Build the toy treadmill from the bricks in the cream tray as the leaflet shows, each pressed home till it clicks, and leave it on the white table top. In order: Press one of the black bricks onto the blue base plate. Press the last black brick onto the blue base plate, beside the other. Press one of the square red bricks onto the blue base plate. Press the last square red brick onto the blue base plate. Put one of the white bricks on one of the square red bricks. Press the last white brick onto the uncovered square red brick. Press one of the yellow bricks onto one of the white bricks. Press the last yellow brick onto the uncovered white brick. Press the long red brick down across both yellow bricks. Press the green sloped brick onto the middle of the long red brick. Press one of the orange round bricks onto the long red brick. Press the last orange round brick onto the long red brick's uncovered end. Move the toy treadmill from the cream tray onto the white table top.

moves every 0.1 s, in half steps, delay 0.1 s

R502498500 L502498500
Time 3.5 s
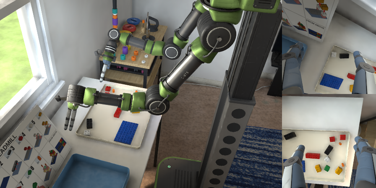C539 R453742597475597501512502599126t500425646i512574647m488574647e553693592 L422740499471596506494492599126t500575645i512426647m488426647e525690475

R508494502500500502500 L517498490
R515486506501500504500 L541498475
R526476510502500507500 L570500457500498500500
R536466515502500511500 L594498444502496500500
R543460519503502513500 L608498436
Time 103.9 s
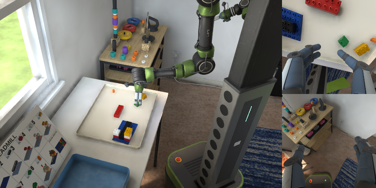C539 R638701706467569565589500545126t500425646i512574647m488574647e674692597 L508769570500600497518503598043t500531645i512471646m488470647e588692554

L526506607502568500500
L526514607502564500500
L526526603502558500500
L520536579502544500500
L513540550502530500500
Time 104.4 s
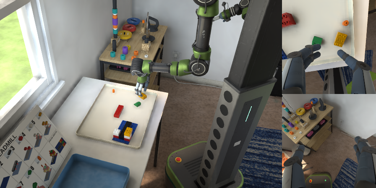C539 R638701706467569565589500545126t500425646i512574647m488574647e674692597 L513772593498600497562503578043t500531645i512471646m488470647e580692552

L505530522502516500500
hold
hold
L500500498500500500500
hold
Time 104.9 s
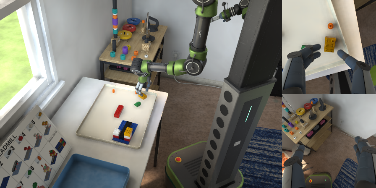C539 R638701706467569565589500545126t500425646i512574647m488574647e674692597 L514777598498600498570503571043t500531645i512471646m488470647e578693553

L500502500
L502512500
L502524499
L502532499
L502530499
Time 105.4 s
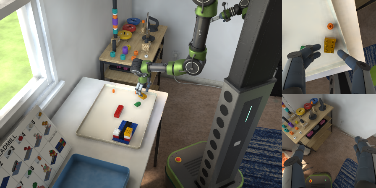C539 R638701706467569565589500545126t500425646i512574647m488574647e674692597 L515780598498600498570503571043t500531645i512471646m488470647e576693554

L500526498
L500518498
L500510498
hold
hold
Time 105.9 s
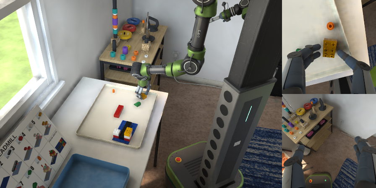C539 R638701706467569565589500545126t500425646i512574647m488574647e674692597 L515785598498600498570503571043t500531645i512471646m488470647e575693554

hold
Lt500495500i500504500m500506499
L500500498
Li500504500m500505500
Lt500496500i500504500m500504500
Lt500496500i500504500m500504500
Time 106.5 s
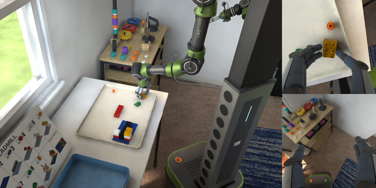C539 R638701706467569565589500545126t500425646i512574647m488574647e674692597 L515785598498600498570503571033t500526645i512475646m488476646e575693554

Lt500496500i500504500m500505500
Lt500499500i500504500
Li500499500m500501500
Lt500489497i500507498m500507498
Lt500479492i500514495m500515495
Lt500473488i500521493m500521492
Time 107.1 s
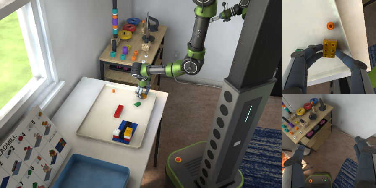C539 R638701706467569565589500545126t500425646i512574647m488574647e674692597 L515785598498600498570503571027t500522645i512478646m488478647e575693554

Li500521492
Li500522492m500523491
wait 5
L500490500
L500472498501500502500
L495458480503506505500
